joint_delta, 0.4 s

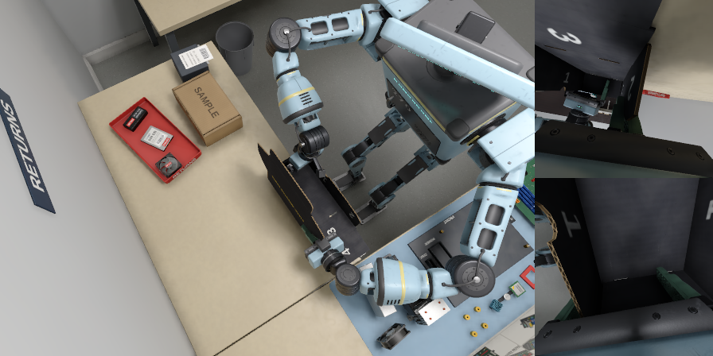R joints 122 21 -113 107 82 -71 -12, 460 -73 841, 11 -5 -99, 98 16 10, 109. L joints 91 45 -80 79 144 -53 93, 565 128 886, 2 -92 -38, 100 3 0, 2. Torso joints 408. Base. Camera 789 269 1958, -18 -31 -94, -87 50 0

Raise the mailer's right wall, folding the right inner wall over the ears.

R511543497522507491483499 L498500502491503487490498 B500500500
